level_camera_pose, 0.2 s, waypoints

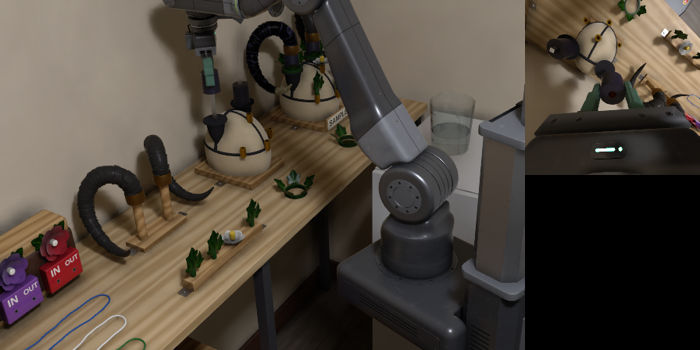R -176 640 1602, 0 100 0, 6 0 -100, 42. Base. Camera 1796, -4 50 87, 100 8 0
R456660650500600500506500400042 B500500500

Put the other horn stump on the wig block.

R455661656500600500508500400033
